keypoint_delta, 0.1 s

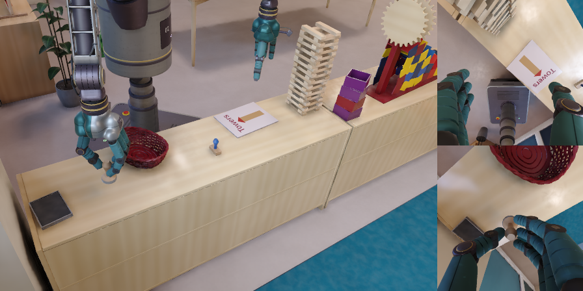R -351 910 970, 0 100 0, 100 0 -3, 27, tips 0 -27 232, 37 21 234, 0 28 235, -37 21 234. L 251 834 1639, 0 100 0, -24 0 -97, 202, tips 0 120 232, 37 -117 234, 0 -117 234, -37 -117 234. Camera 1079, 3 64 77, 100 -5 0

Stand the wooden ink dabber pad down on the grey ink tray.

R449509475514500500483500496t500506498i500500500m500491497r500500500 L500500500500500500500500500
